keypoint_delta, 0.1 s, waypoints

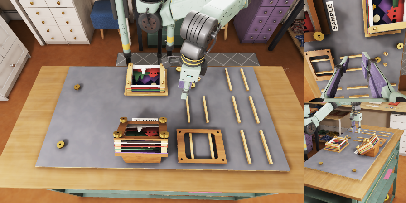R 106 526 375, -1 100 -2, 15 2 99, 36. Base. Camera 1508, -2 85 53, 100 2 0

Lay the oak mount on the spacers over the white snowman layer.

R504511413548500516454499486 B500500500
